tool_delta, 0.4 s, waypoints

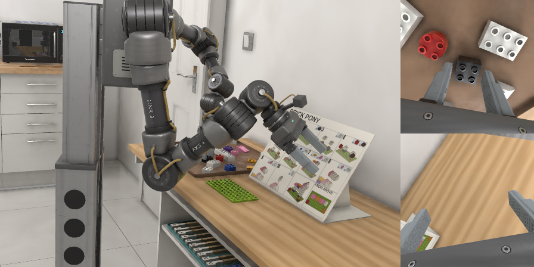R 309 314 1123, 76 63 -17, -36 19 -91, 110. L 69 534 1829, -1 100 1, -57 0 -82, 42. Base. Camera 566, 2 24 97, 100 -7 0

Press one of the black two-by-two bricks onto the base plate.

R500500500 L501500509501501499500 B500500500
